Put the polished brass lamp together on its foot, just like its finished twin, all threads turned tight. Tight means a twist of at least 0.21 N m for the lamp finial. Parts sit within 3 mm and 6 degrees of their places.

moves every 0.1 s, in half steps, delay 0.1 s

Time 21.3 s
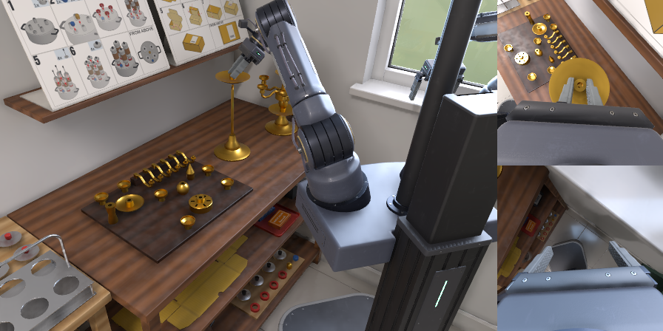C533 R647625553498597526600500509110e683541473 L487622584437576481471501596024e519560519

L500498498
L500508496
L501520494
L500526496
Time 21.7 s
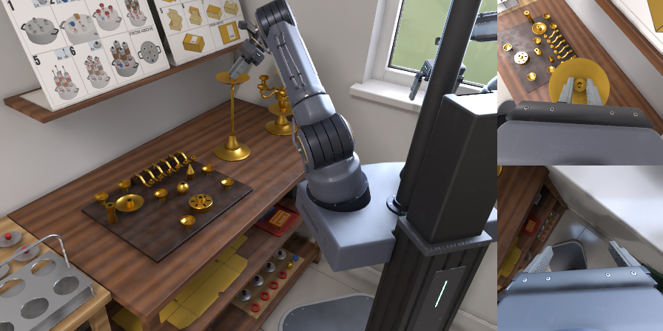C533 R647625553498597526600500509110e683541473 L487623584437576481471500596024e519560519

L500528498502500500500
L500528498
L500528498
L500532496
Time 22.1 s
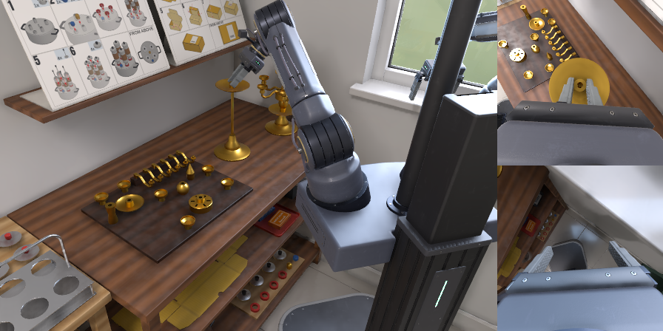C533 R647625553498597526600500509110e683541473 L487631584437576482471500596024e518562520

L500542498
L500564498
L500582498
L502590498
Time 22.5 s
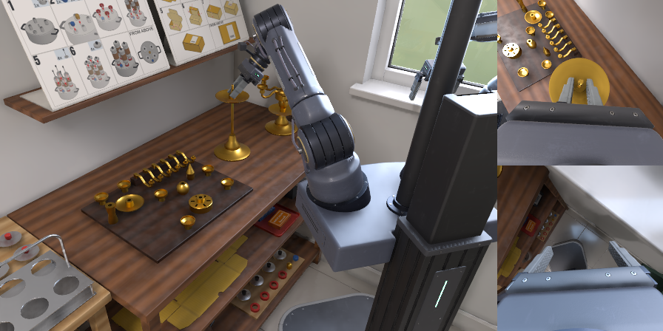C533 R647625553498597526600500509110e683541473 L487642584437576482471500596024e517565522

L502590498
L500590498e489548527
L500590498
L500572498
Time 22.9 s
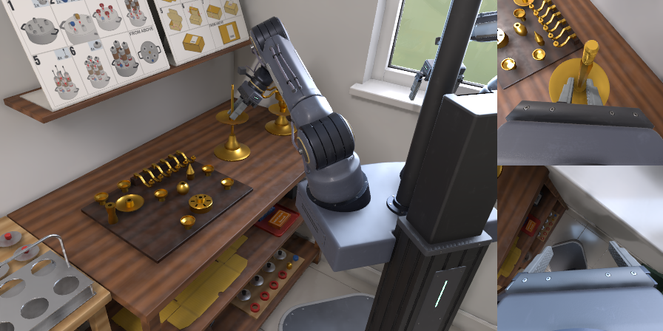C533 R647625554498597526600500509110e683541473 L487665584437576481471500596024e516577530

L502554498
L502538498
L500526498
L500510498
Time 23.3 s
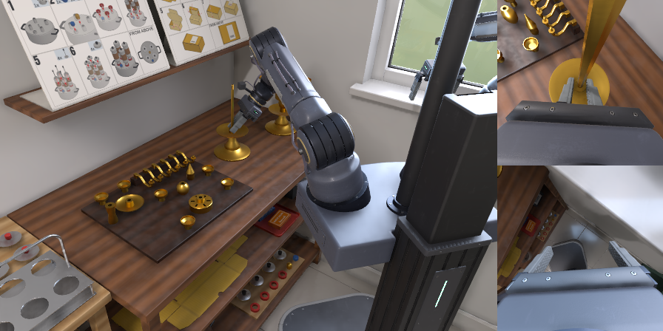C533 R647625553498597526600500509110e683541473 L487675584437576482472500596024e516582533

hold
hold
L500500498500500498511
hold
L500500498500500500500
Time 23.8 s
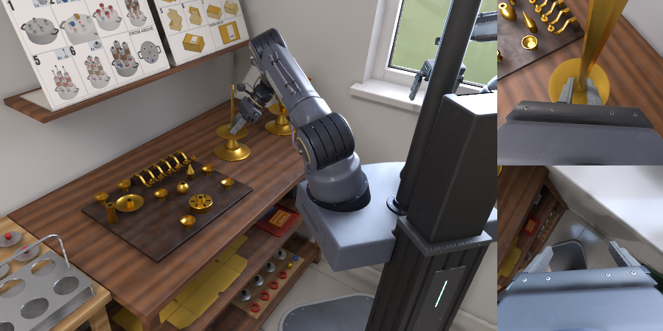C533 R647625553498597526600500509110e683541473 L487675584438576482472500596024e516582533

hold
hold
L500498498
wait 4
L498498496
hold
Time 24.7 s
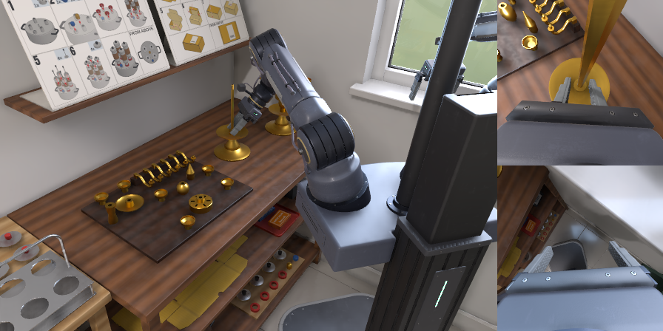C533 R647625553498597526600500509110e683541473 L487676584438576481472500596035e516582533

hold
hold
L510486501
L522474504
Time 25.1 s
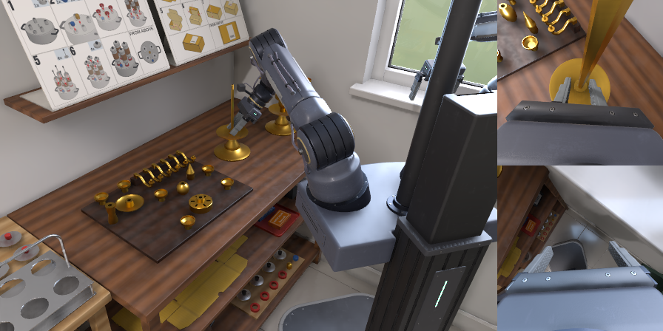C533 R647625553498597526600500509110e683541473 L487675583438576481471500596035e516582533

L532468505500504500500
L538470502500508498520
L544478484500522498500
L544488464500536498500
